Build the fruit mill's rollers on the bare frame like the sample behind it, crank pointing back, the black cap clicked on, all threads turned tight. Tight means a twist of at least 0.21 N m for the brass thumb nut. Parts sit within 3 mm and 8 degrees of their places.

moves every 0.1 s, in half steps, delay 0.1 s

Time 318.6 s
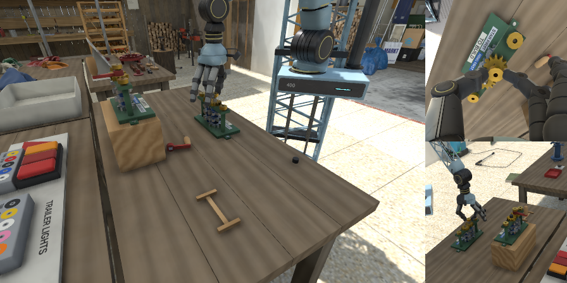C531 R503569455500600500446499416022t500475675i530597676m500521677r470601674e578417489

R502500501501504498500r500496502
hold
hold
R502498501500496500500t500508498m500485495
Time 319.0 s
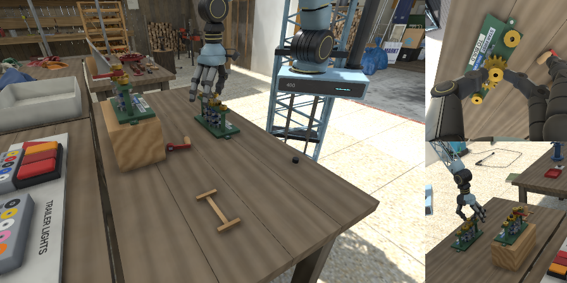C531 R503569455500600500442500419022t500475675i530595676m500521677r470596676e578417489

R502498501500490500500t500503499m500495498
R502500501500468500500t500499500m500501500r500501500
R502500501500444500500
R502500501500426500500t500499500
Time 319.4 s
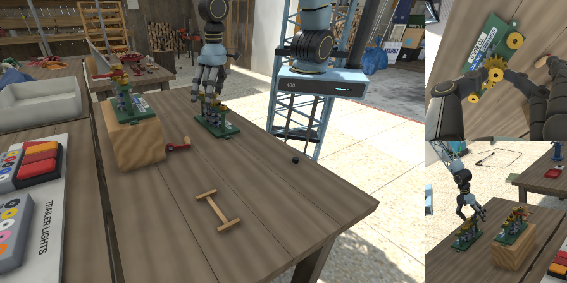C531 R504569455500600500454500411025t500474675i530595676m500523678r470597676e578417489

R502500501500416500500t500499500m500500499
R500500500500412500500t500497500m500502500
R500500500500412500500t500496500m500503500
R500500500500412500500t500496500
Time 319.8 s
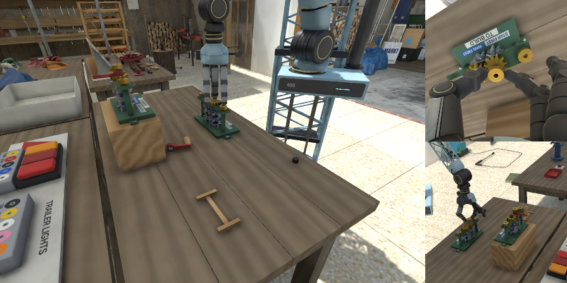C531 R504569455500600500513500401030t500472675i530595676m500525678r470597676e577417491

R500500500500410500500t500498500i500510495m500503500r500509495
R500500500500410500500i500517491r500518489e493500516
R500500500500412500500i500522486m500502500r500519487
R502500501500412500500i500518487r500517488
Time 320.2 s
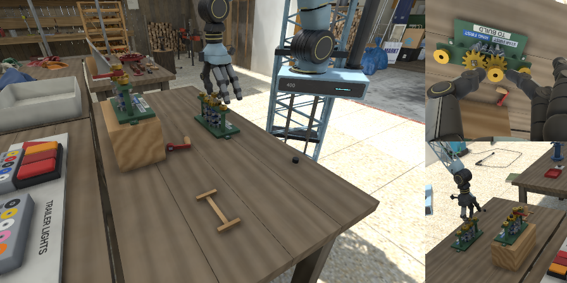C531 R504569455500600500570500428035t500469675i530608670m500528678r470609669e576417493

R503500499500412500500r500511491
R500500500500412500500i500507494r500507494
R500500500500412500500
R500500500500418500500i500503498r500503497
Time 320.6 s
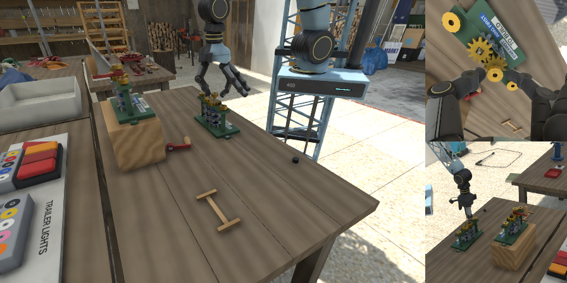C531 R504569455500600500599500484036t500469675i530622659m500529678r470620661e575417496

R500498500500446500500
R500498500
Rr500503497
Ri500502498r500503497
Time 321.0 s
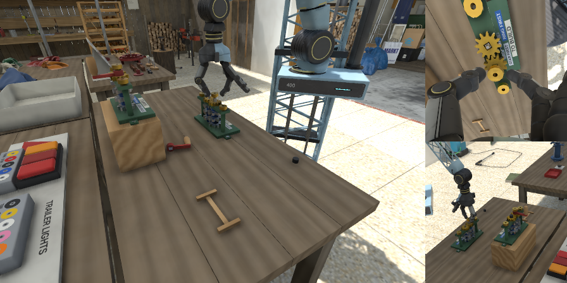C531 R504568455500600500599500516036t500469675i530623659m500529678r470619662e574417497

Ri500502498m500499500r500506495
R500500500500502500500t500504500m500496500
R500500500500504500500
R500500500500506500500m500496500r500503497
Rt500499500m500496500
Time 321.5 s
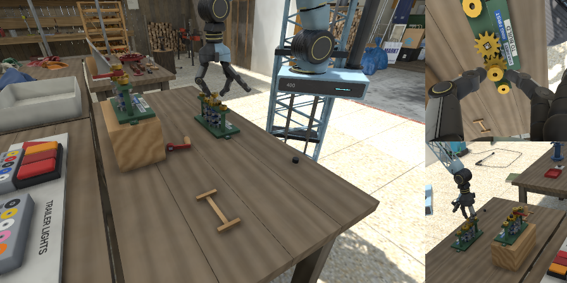C531 R504568455500600500599500514031t500472675i530622659m500526678r470624658e574417497

R500500500500504500500m500496500
R500500500500508500500m500496500
R500500500500526500500t500501500m500498499
R500500500500548500500t500507499i500499500m500490497r500500499
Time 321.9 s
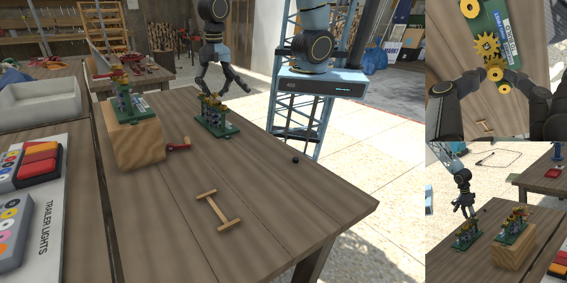C531 R504569455500600500600500510028t500471675i530622659m500522678r470622660e574417497

R500500500500568500500t500512497i500496503m500483494r500497503
R500500500500582500500t500513496i500493506m500481492r500493505
R500500500500588500500t500513496i500494504m500481493r500493505
R499500502500588500500i500495503r500492505
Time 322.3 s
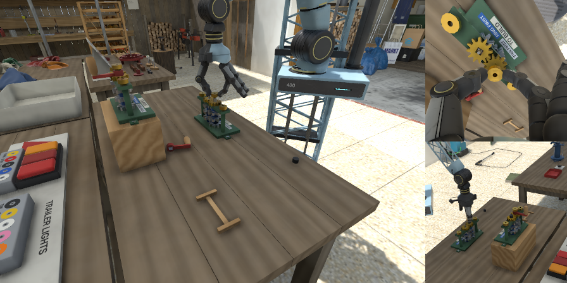C531 R504569455500600500594500466023t500473675i530615665m500520677r470617664e575417495

R499500502500588500500i500496503r500492505
R499500502500588500500i500492505r500492505
R499500502502588501500i500493504r500492505
R501500503502590501500i500497502r500492505
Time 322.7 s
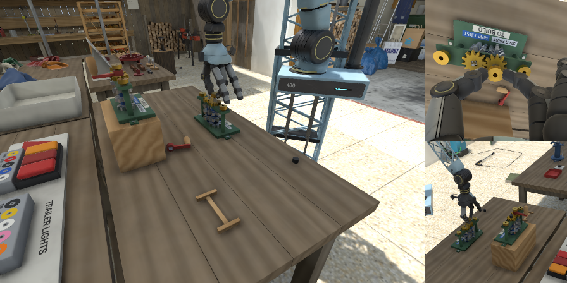C531 R504569455500600499555499417023t500474675i530609670m500520677r470607670e576417493

R501500503500590500500i500497502m500480492r500494503
R501500503500588500500
R501500503500588500500i500499501r500498501
R501500503500590500500r500497501
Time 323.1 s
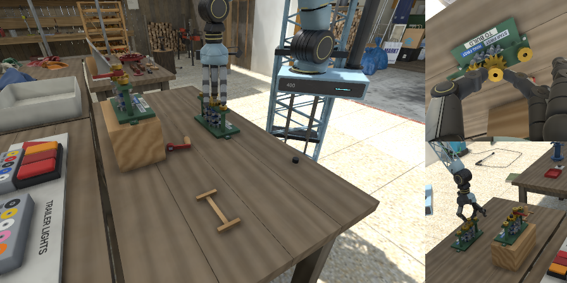C531 R504569455500600500495500400023t500475675i530603673m500521677r470599675e577417491

R501498503500584500500i500502499
R502500501501552498500i500504497r500497501
R502500501501520498500
hold
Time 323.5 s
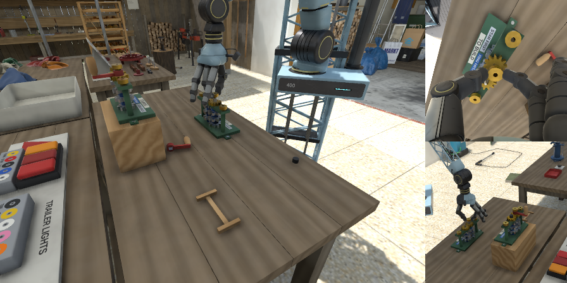C531 R503569455500600500443500418023t500474675i530605672m500520677r470595676e578417489

hold
R504500502500496500500t500509497i500504498m500485494
R503500503500490500500t500503499i500502499m500495498
R502498501500470500500t500499500i500501500m500500501
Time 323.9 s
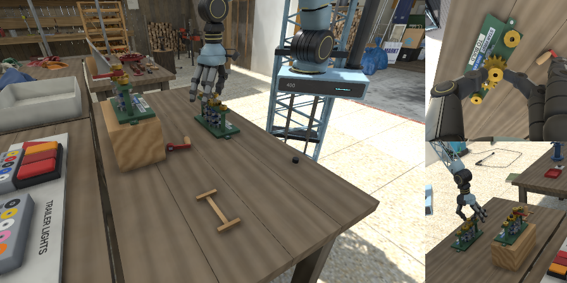C531 R503569455500600500443500418023t500474675i530603673m500521677r470595676e578417489

R502500501502446501500m500499500
R502500501502426501500t500499500m500499500
R502500501500414500500t500499500m500500499
R502500501501410498500t500496500i500503499m500503499r500504498
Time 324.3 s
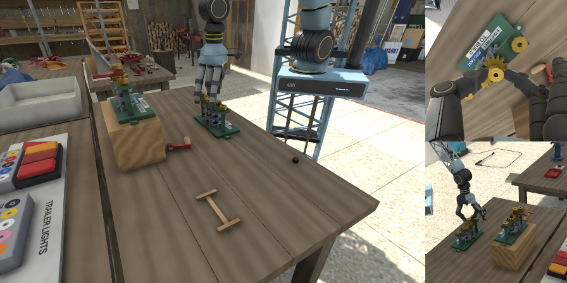C531 R504569455499600500473500404027t500473675i530604673m500523678r470595676e578417490

R500500500500412500500t500495500m500504499
R500500500500412500500t500496500i500501500
R500500500500412500500t500499500i500507495m500503500r500512494
R500500500500410500500i500508494r500516490
